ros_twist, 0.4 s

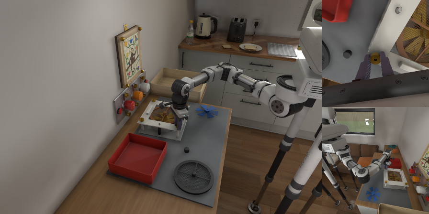R 697 96 101, 1 0 -100, 65 -76 0, 22. Base. Camera 487 916 798, 29 -77 -57, -94 -34 0

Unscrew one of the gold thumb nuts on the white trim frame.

twist: {linear: {x: 0.000, y: 0.000, z: 0.000}, angular: {x: 0.00, y: 0.00, z: -0.03}}
gripper: {position: 0.037}
cmd_vel: {linear: {x: 0.000, y: 0.000}, angular: {z: 0.000}}
